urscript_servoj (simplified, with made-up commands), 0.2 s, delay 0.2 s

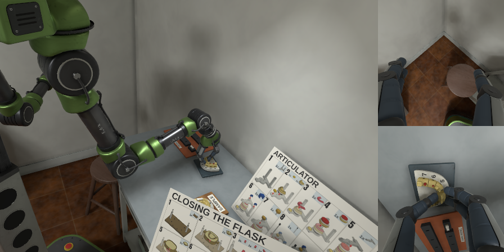R joints 25 12 95 -9 -70 -166, 545 -450 61, -2 3 -100, -78 63 3, 10, tips 0 -13 145, 12 14 146, -12 13 146. L joints 30 10 90 45 -81 58, 610 416 53, 57 20 -80, 21 -97 -9, 126, tips 0 75 145, 12 -74 147, -12 -74 147. Torso joints 699. Base. Camera -331 -768 849, 75 36 -56, 48 -87 9
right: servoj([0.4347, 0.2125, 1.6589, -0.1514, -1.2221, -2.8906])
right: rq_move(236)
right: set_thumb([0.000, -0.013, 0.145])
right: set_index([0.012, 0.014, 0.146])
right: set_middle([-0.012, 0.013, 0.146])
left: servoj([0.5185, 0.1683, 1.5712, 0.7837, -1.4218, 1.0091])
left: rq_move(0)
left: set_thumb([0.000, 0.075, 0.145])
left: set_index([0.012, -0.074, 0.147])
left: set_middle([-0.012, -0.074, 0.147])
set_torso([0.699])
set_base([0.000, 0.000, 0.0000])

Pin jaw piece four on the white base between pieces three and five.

right: servoj([0.4341, 0.2154, 1.6421, -0.1525, -1.2085, -2.8882])
right: rq_move(255)
right: set_thumb([0.000, -0.006, 0.142])
right: set_index([0.012, 0.008, 0.144])
right: set_middle([-0.012, 0.007, 0.144])
set_base([0.000, 0.000, -0.0003])
